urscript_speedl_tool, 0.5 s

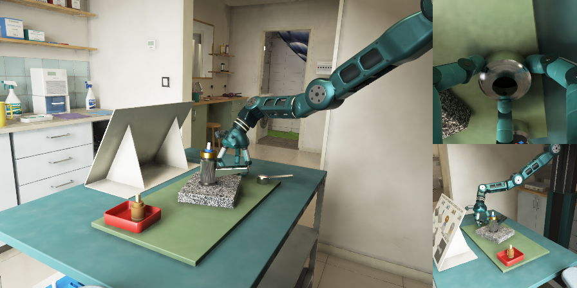R 79 341 1055, 0 100 1, 96 0 29, 50, tips 0 -33 152, 29 17 152, -29 17 152. Camera 371, 1 22 97, 100 -4 0

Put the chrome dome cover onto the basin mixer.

speedl(in_tool([-0.039, -0.045, -0.129, 0.18, 0.26, 0.00]), a=5)
rq_move(196)
set_thumb([0.000, 0.015, -0.008])
set_index([-0.017, -0.009, -0.013])
set_middle([0.016, -0.009, -0.013])
